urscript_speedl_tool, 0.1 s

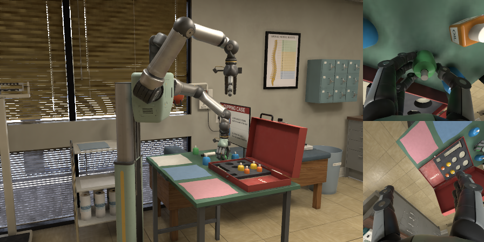R 260 98 1609, 0 100 0, 17 0 98, 126, tips 0 -75 145, 23 74 147, 0 74 147, -23 74 147. L 303 596 2093, 0 100 1, 72 -1 70, 42, tips 0 32 145, 23 -23 147, 0 -28 146, -23 -9 147. Base. Camera 631, 0 15 99, 100 0 0

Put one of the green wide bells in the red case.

speedl(in_tool([0.000, 0.000, 0.000, 0.00, 0.00, 0.00]), a=5) # right
rq_move(0) # right
set_thumb([0.000, 0.000, 0.000]) # right
set_index([0.000, 0.000, 0.000]) # right
set_middle([0.000, 0.000, 0.000]) # right
set_ring([0.000, 0.000, 0.000]) # right
speedl(in_tool([0.001, 0.000, -0.088, 0.00, 0.00, 0.00]), a=5) # left
rq_move(200) # left
set_thumb([0.000, 0.000, 0.000]) # left
set_index([0.000, 0.000, 0.000]) # left
set_middle([0.000, 0.000, 0.000]) # left
set_ring([0.000, 0.000, 0.000]) # left
set_base([0.000, 0.000, 0.00])
